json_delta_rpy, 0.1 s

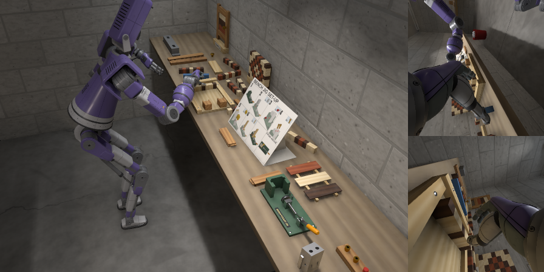R 596 153 905, 74 27 -62, 1 91 41, 44, tips 15 18 125, 24 76 125, 6 76 125, -10 40 66. L 349 370 923, 78 0 -62, 0 100 0, 96, tips 15 12 123, 21 -106 124, 4 -106 125, -13 -107 122. Base. Camera -61 -1785 1966, 26 76 -59, 95 -32 0

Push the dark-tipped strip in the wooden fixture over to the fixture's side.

{"right": {"position": {"x": 0.0, "y": 0.4, "z": -4.0}}}
